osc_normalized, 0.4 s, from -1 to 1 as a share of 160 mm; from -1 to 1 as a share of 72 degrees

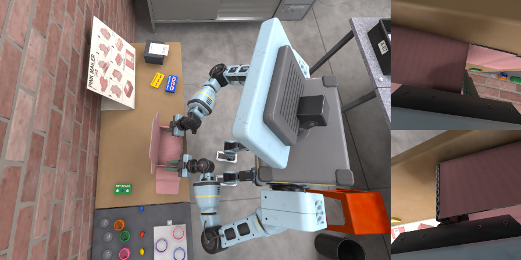R 503 -108 27, 62 0 -79, -2 100 -1, 9. L 475 98 46, 87 0 -49, 0 100 -1, 27. Base. Camera 388 207 1092, -3 -29 -96, -100 -7 6

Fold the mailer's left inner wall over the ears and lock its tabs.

[0.000, 0.000, 0.000, 0.000, 0.000, 0.000, 1.00, -0.198, 0.104, 0.296, -0.051, 0.137, 0.010, 0.99, 0.000, 0.000, 0.000]
